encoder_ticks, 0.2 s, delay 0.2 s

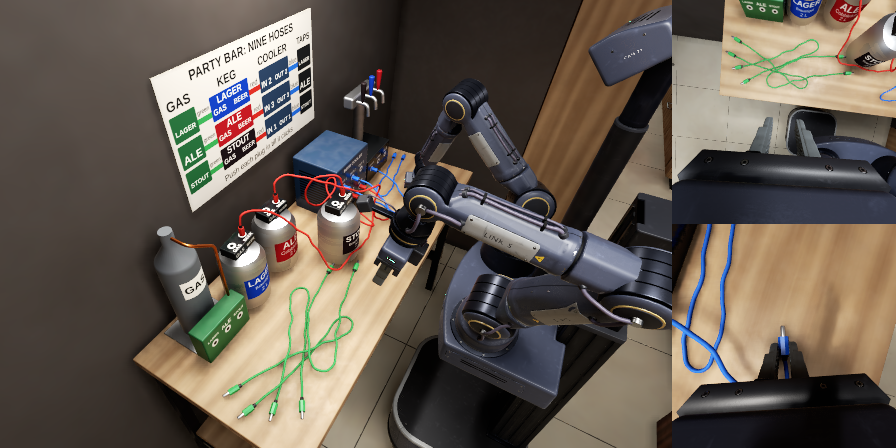R joints -15 49 -44 113 -48 10 101, 438 -394 798, 16 -39 -91, -93 -38 0, 14. L joints -3 -26 -2 107 -21 84 0, 276 329 1163, 26 1 -97, 4 -100 0, 31. Torso joints 498. Base. Camera 106 814 1759, 36 -64 -68, -86 -50 1
1874,2600,1542,3331,1500,2165,3194,14,2016,1747,2022,3268,1805,3002,2046,31,498,0,0,2048

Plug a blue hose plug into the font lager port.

1884,2461,1595,3343,1470,2265,3113,0,2016,1746,2022,3269,1805,3001,2046,31,499,0,0,2048
